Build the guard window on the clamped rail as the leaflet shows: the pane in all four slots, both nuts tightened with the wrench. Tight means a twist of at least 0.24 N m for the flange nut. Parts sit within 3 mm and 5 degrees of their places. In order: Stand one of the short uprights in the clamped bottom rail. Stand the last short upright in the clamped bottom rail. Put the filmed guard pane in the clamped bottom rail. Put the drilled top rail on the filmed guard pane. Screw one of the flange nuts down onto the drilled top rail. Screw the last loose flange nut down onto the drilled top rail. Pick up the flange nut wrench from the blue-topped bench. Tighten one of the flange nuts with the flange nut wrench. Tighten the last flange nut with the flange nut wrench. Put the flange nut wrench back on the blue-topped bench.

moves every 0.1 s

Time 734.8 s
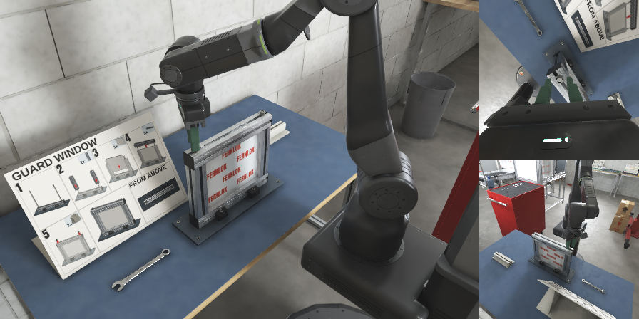C537 R472639454500600500470500595030e545535422

R485471480500496500500
R476488471500493500500
R472517468500490500500
R473541469500489500500
R476551471500490500500
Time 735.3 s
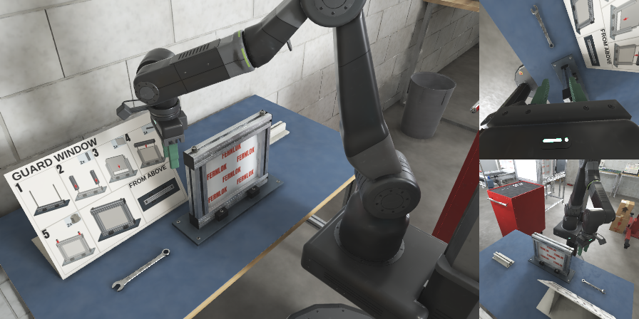C537 R458645438501600500455500589040e537538418

R478554473500490501500
R478555474499490501500
R479555474499490501500
R478555474500490501500
R479554474500490501500
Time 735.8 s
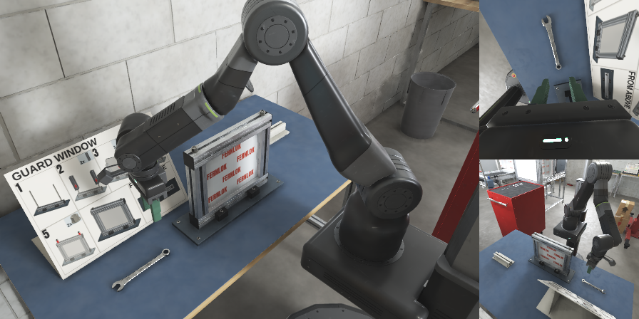C537 R446675423501600500439500579040e515551412

R479554474500491501500
R480550476500491501500
R482545479499492500500
R487535484499494500500
R491524488500495501500
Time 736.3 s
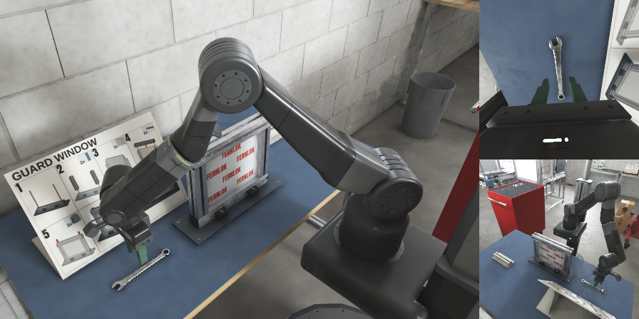C537 R436699412501600500429501570040e497569404

R496513493
R499505497
hold
hold
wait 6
R501508501500501500500
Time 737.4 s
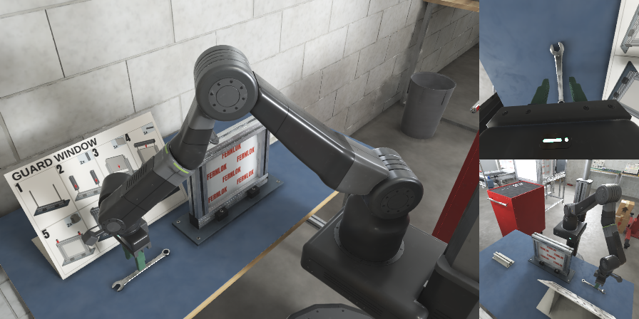C537 R435701411500600500428500569040e495572403

R501516501500502500500
R501519501
R501516501
R501513501500501500500
R501510500
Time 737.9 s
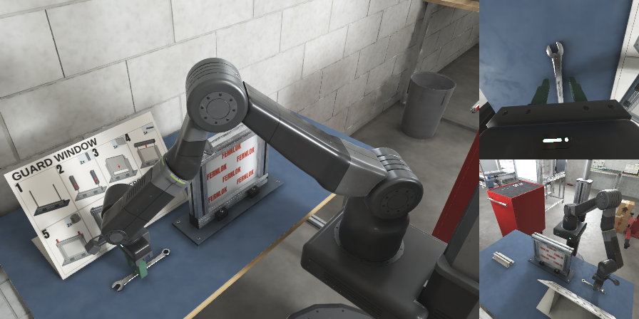C537 R435710411500600500429500570040e491578403

hold
R501501500
hold
R501499500500500501460
hold
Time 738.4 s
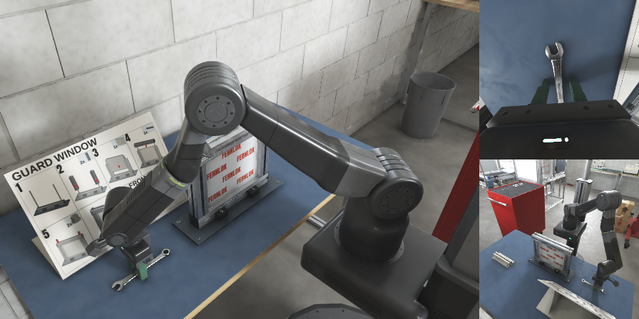C537 R435712411500600500429500571038e490579402

hold
hold
hold
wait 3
R501488500
R502476500
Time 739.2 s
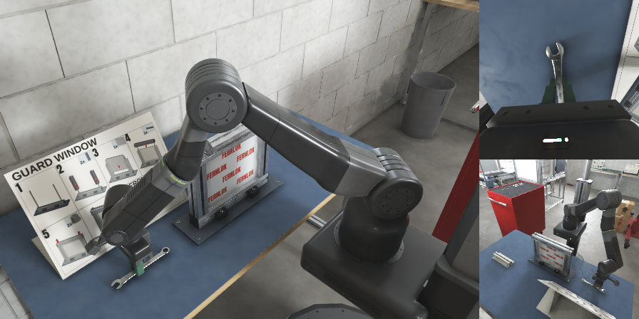C537 R435709411500600500429500571013e491578402

R506462501
R511453502
R516445503
R520442504
R522440505
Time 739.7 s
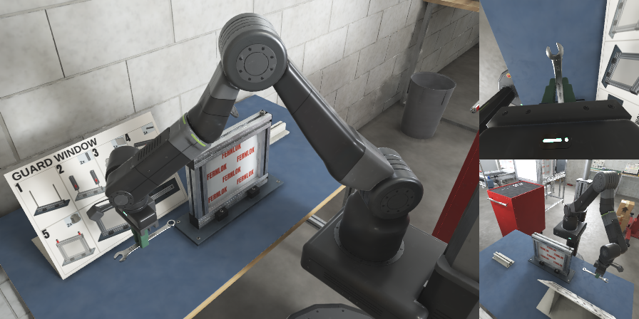C537 R443682413499600500429499571013e506559405

R523440505
R523440504
R523440504
R524441507
R526443510500499499500
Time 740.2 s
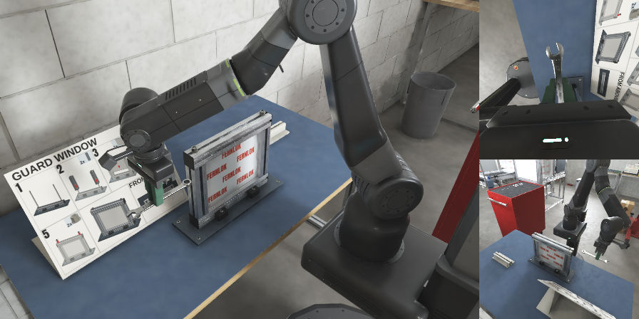C537 R453653415499600500429499571013e530541409

R531449518
R537458526
R541471535
R543482541500500500500
R544492545
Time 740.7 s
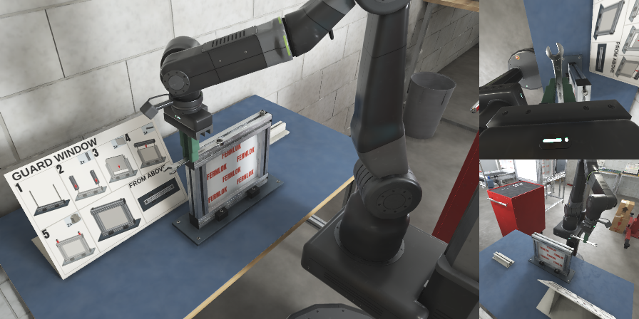C537 R473633431499600500429500570013e554532415

R544497547
R544499548
R543500548
R543500548
R542501548
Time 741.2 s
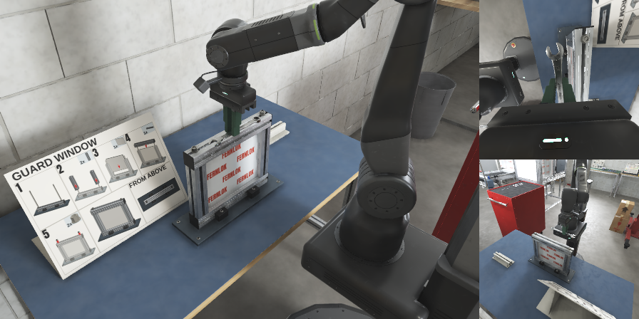C537 R498632459499600499429500570013e568529419

R541501550
R538502552500499499500
R535503553
R533504555
R530505557501500500500
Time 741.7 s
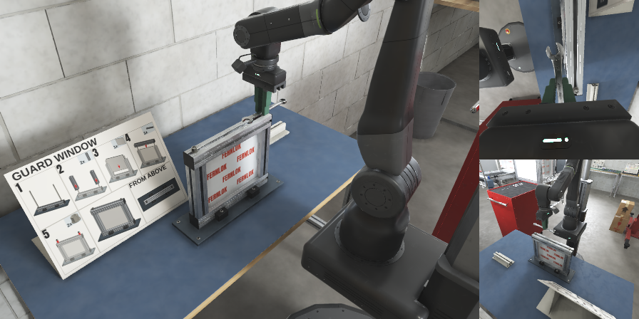C537 R518634488499600499428500570013e569530424

R528506558
R525507556
R522507553
R518509543
R513513530
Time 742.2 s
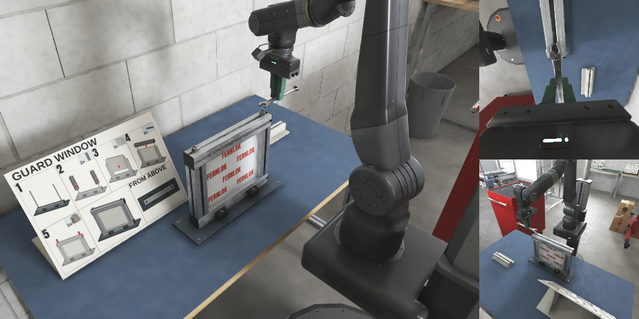C537 R529638514499600499428500570013e562533440

R507514516
R503513507
R501508502
hold
hold
hold
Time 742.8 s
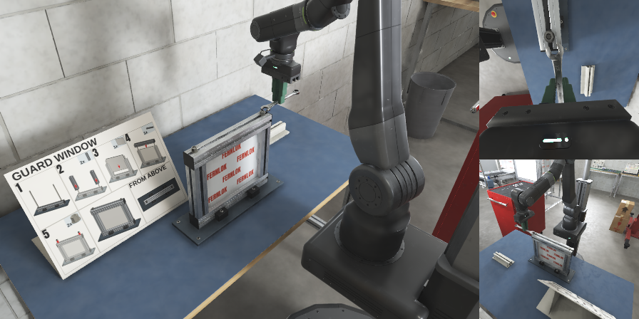C537 R530643517499600499428500570013e560535445

hold
hold
R500499498
hold
R500499498
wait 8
R500500497500501500500
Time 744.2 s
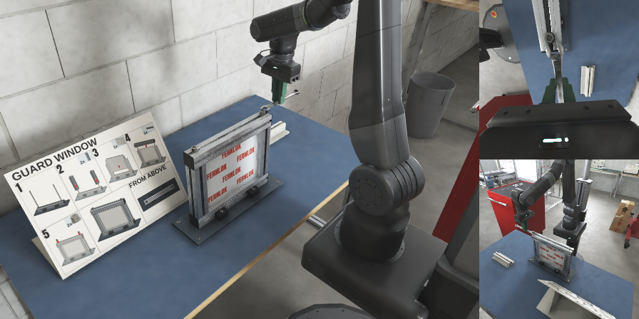C537 R530643517499600499428500570013e560535445

R500501495500502500500
R499500494500502500500
R498500494
R497499494
R496499493
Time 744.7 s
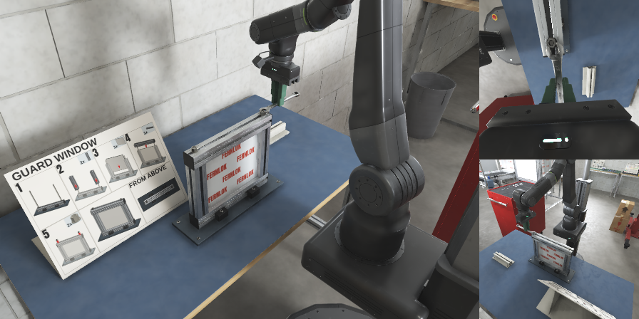C537 R529644515499600499430500571013e560534444

R497499494
R497500494
hold
hold
R499499498
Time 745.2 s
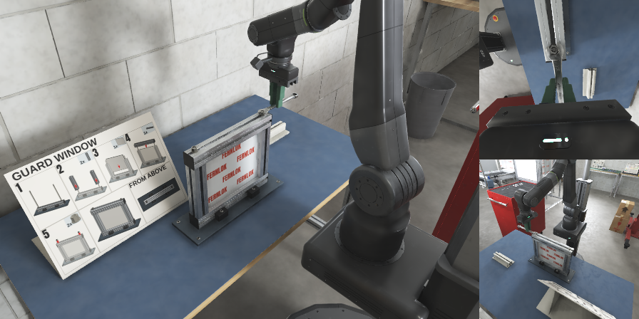C537 R528644513499600499430500571013e560534443

hold
hold
R501499498500503500500
R503499497500508500500
R504499495500512500500
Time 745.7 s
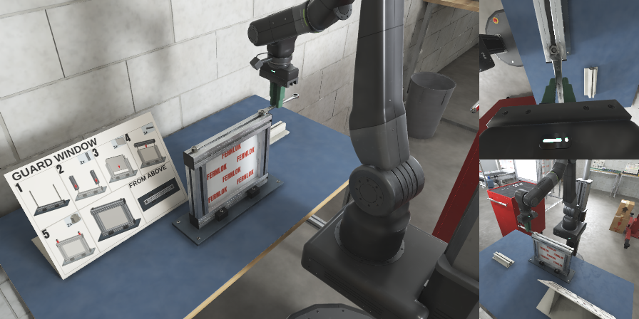C537 R528644512500600499432500573013e561534442

R505499493500515500500
R505499492500517500500
R505499491500518500500
R505499491500518500500
R504499490500518500500
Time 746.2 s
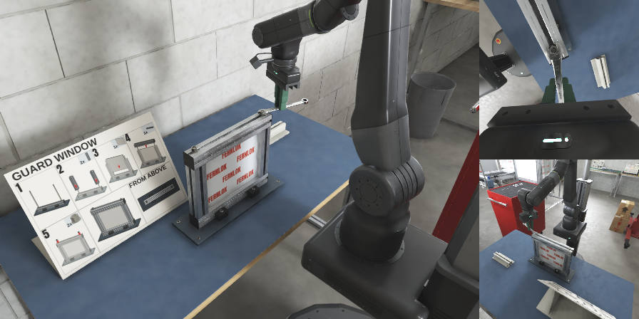C537 R531644509499600500455500590013e563533439

R503499490500518500500
R503499490500517501500
R502499489500518501500
R502499489500518500500
R501499489499518500500
